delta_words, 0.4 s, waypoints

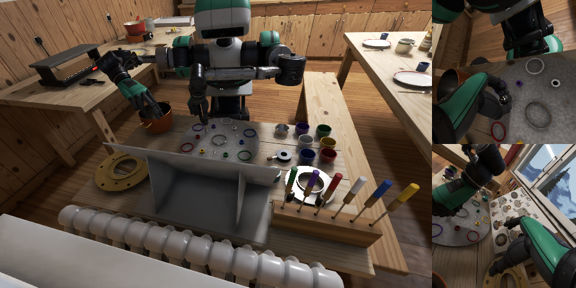R -268 375 607, 20 97 -16, 73 -26 -63, 96, tips 15 -12 123, 23 106 124, 6 106 125, -10 40 67, -21 39 60. L -83 480 684, 9 95 -29, 29 -31 -91, 19, tips 15 -30 124, 23 -65 125, 6 -64 124, -10 -43 56, -22 -41 51. Base. Camera 1261, -5 67 74, 100 7 0

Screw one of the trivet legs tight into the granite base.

R right 0t500500500i500500500m500500500r500500500l500500500 L right 1 away 2 cw 41 tipright 1 close 15t501487496i499506498m500503499r500501500l501501501 B500500500
